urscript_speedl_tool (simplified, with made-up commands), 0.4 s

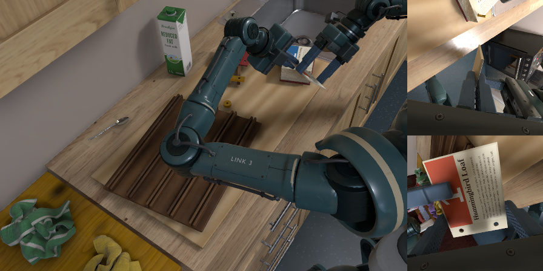R 218 680 765, -64 70 -30, 63 71 31, 89. L 172 662 795, 63 71 30, 65 -70 29, 4. Base. Camera 878, -6 76 65, 100 8 0

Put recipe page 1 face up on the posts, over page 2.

right: speedl(in_tool([0.000, 0.000, 0.000, 0.00, 0.00, 0.00]), a=5)
right: rq_move(62)
left: speedl(in_tool([0.002, -0.002, -0.013, 0.00, 0.00, 0.00]), a=5)
left: rq_move(198)
set_base([0.000, 0.000, 0.000])
